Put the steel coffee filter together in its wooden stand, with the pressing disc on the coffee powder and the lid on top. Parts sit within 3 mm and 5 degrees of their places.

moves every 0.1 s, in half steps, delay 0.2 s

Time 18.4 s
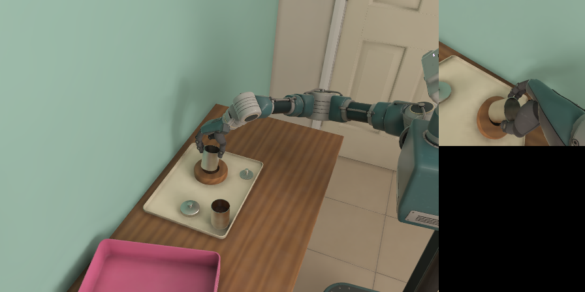C540 R496723511501600501411500545049t515513624i524577625m506579625r490542556l478542551e587698542

R498504495516494488500
R500500496508496493500
R501498498
R502498497502500501500
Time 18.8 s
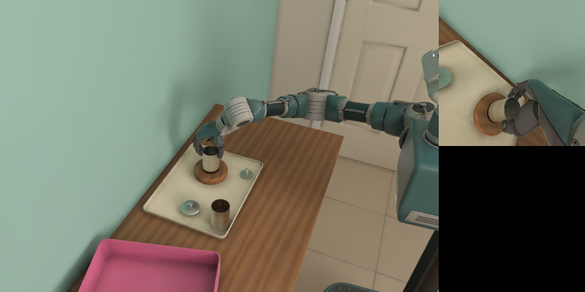C540 R496724511510599514409504541049t515513624i524577625m506579625r490542556l478542551e583695539

hold
hold
R501502498
R502506501
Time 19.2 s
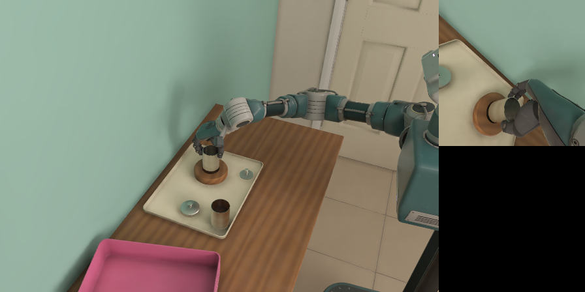C540 R496724511510598515409503541049t515513624i524577625m506579625r490542556l478542551e583695539

R502510501501500498500t502518497i498492499r500501500
R501510498
R500510496
R501512498e502500501
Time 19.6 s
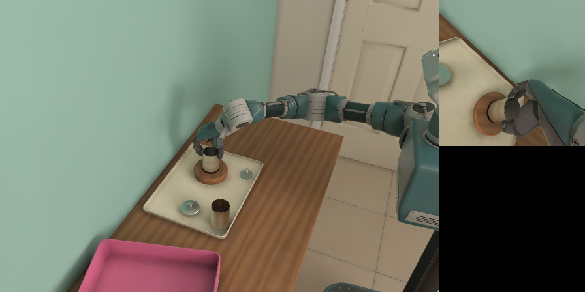C540 R496726512511598515409504541049t515513624i524577625m506579625r490543556l478542551e583696538

R501512498
R501512498
R502512497
R501510498
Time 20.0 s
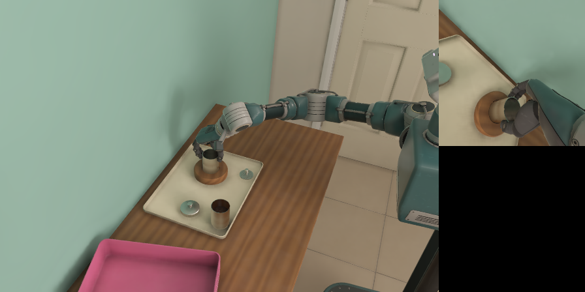C540 R496729512511598515409504541049t516513624i524577625m506579625r490543556l478542551e584696539

R501506498
hold
hold
Rt500509499i500496499m500495499
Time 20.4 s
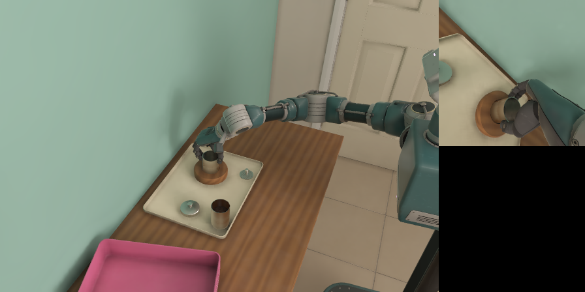C540 R496730511510598515409503541050t516512624i524577625m506578625r490543556l478542551e584697539

R503502499t500501500i500501500m500500501
Rt500499500m500501500
Rt500499500i500502500m500502500
R501498498t500498500i500502500m500502499
R502492497t500498500i500503500m500503500
R503470486t500493500i500509500m500508500r500498503l500499503
R504448472496500502500t500491500i500512500m500511500r500497504
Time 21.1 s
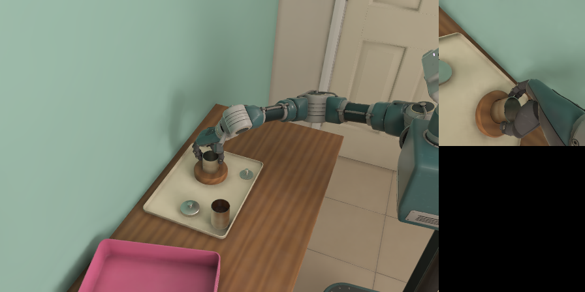C540 R496730512511598515409504541055t516510624i524580625m506581625r490543556l478542551e584697539

R513444452486504508500r500498506l501498506
R526454439476506514500
R533468429470508517500l500500503
R539474423469508519500r500500502l500500502e511524504
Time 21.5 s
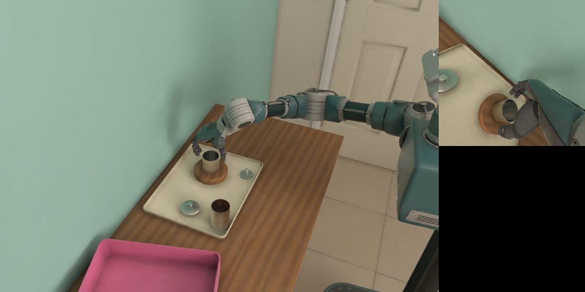C540 R497721504506600508409503542075t516502624i524592625m506592625r490540562l479540556e583696538

R540478417469508519500r500500502l500500502
R537480418469508519500r500500502
R535484419468506516500r500500502
R532492419468506516500
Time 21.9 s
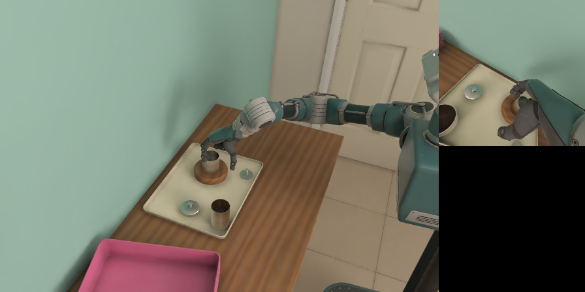C540 R505715486491598484412500547076t516501624i524592625m506592625r490540564l478539559e585702538

R523508428470508517500
R511524440470508517500
R501532454473506515500
R496532470480504511500e522538494
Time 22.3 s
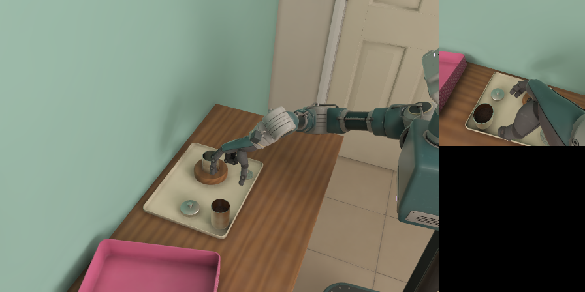C540 R510715470477590463415500552076t516501624i524592625m506592625r490540566l478539559e588713534

R497520485
R498508495
R499502497499500502500
hold
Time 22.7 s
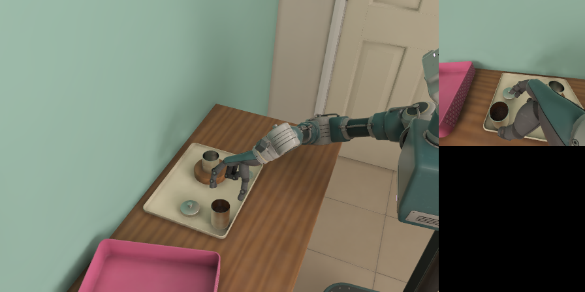C540 R509720464470583453416500554076t516501624i524592625m506592625r490540566l478539559e590718533

hold
hold
R494518490
R489536482
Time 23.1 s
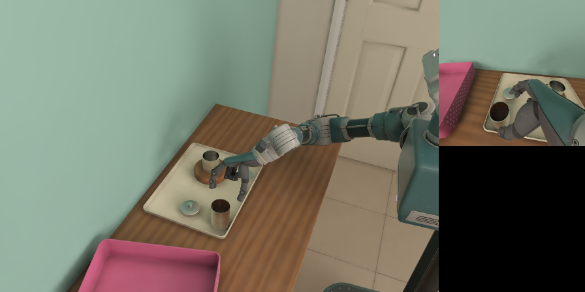C540 R509720464469582452416500554076t516501624i524592625m506592625r490540566l478539559e591718533

R488542477
R488540477
R490532478
R492526482
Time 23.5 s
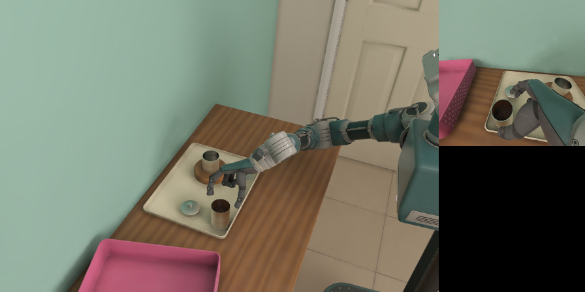C540 R506728460470582452416500554076t516501624i524592625m506592625r490540566l478539559e591722529

R496514491
hold
R501498498
hold
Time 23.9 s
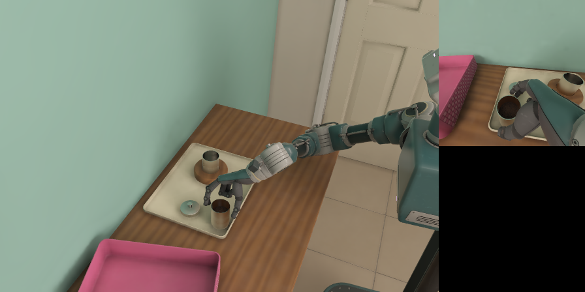C540 R504732458469582452416500554076t516501624i524592625m506592625r490540566l478539559e591723528

hold
Rt499507500i500493500m500494500
R502500497t499512500i500487500m500489500
Rt500513500i500487500m500488500
Rt500512500i500495500m500488500
Rt500499500i500495500m500495500
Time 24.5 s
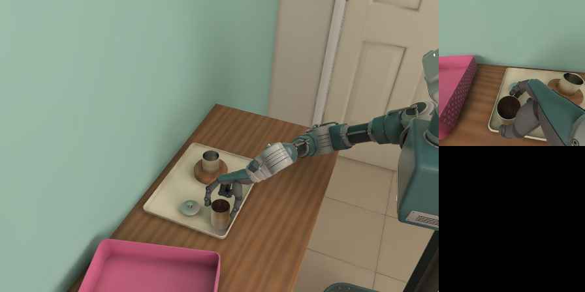C540 R504732458469582452416500554059t515509624i524582625m506584625r490540566l478539559e591724527

Rt500499500i500499500m501500500
Rt501507499i500497500m500498499r500500499
Rt501516499i499495500m500495499r500500497l500500497
Rt501519498i499493499m499493498l501500497
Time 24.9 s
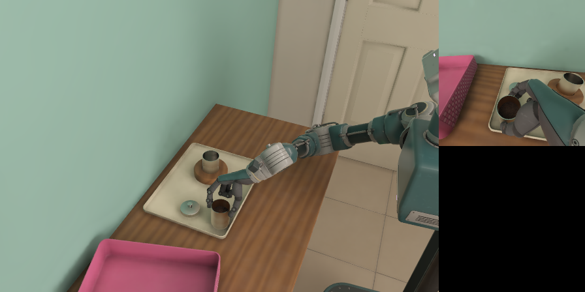C540 R504732458469582452416500554053t515510624i524579625m507579625r490540566l478539559e591724527

Rt501517498i499492499r500500497
R499486502t501518497i499489498m500490498r500500497l501501498e493486505
R499460506i499489499l500500498
R499442527500504500500r500500497l500500498
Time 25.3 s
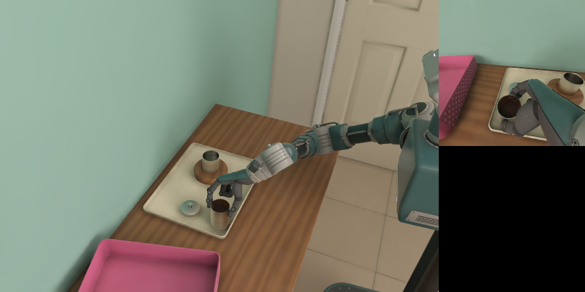C540 R504732458470582452416500554050t515513624i524579625m506579625r490540562l479540556e590723528

R494438554501512498500i499490499l500500498
R491446577503518499500r500501497l500501498
R489454588503520499500
R490460591501518498500e512472539
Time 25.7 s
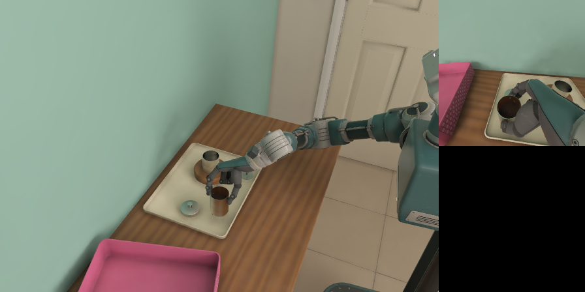C540 R503720467467583454419500559050t515513624i524578625m506578625r490540559l479540553e589717532

R488460590500518500500r499501498l500501498e512470539
R488462590502520501500
R488462590503520499500
R488464590501520498500r500502499
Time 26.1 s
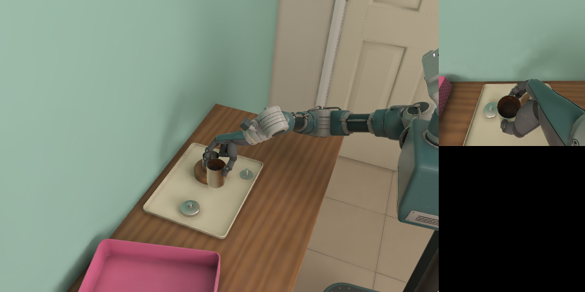C540 R500712487461583460429500570050t515513624i524578625m506578625r490541557l478541551e592711540

R487470592501520498500
R491490577503516499500
R496516548502510501500e521502516
R498528520e517508510
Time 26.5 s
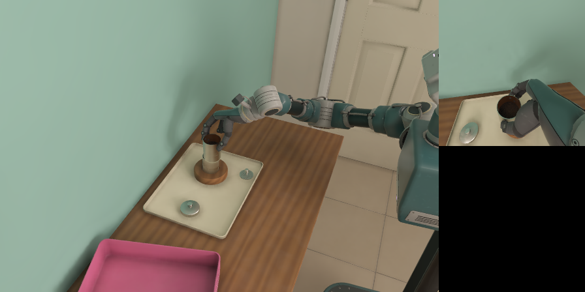C540 R497705508457584467440501580050t515513624i524578625m506578625r490543555l478542551e594707545

R500516504
hold
hold
R502498497
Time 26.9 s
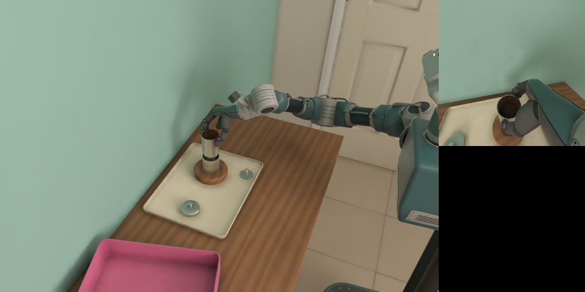C540 R496710513456584468442500582050t515513624i524578625m506578625r490543555l478542551e597708546

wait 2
R502504497
R505512496
R505516496
R502518497
